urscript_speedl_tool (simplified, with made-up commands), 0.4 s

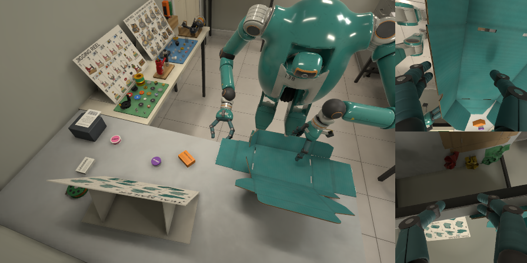R 85 832 654, -22 47 -86, 94 -13 -32, 60, tips 0 -39 145, 12 38 147, -12 39 147. L 409 754 529, -23 97 1, -23 -4 -97, 110, tips 0 64 145, 12 -63 147, -12 -63 147. Base. Camera 1580, -3 77 64, 100 4 0

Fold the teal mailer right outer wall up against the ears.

right: speedl(in_tool([-0.066, 0.001, 0.038, -0.03, 0.01, 0.00]), a=5)
right: rq_move(133)
right: set_thumb([0.000, 0.000, 0.000])
right: set_index([0.000, 0.000, 0.000])
right: set_middle([0.000, 0.000, 0.000])
left: speedl(in_tool([0.026, 0.010, 0.085, -0.03, 0.01, 0.12]), a=5)
left: rq_move(32)
left: set_thumb([0.000, 0.000, 0.000])
left: set_index([0.000, 0.000, 0.000])
left: set_middle([0.000, 0.000, 0.000])
set_base([0.000, 0.000, 0.000])
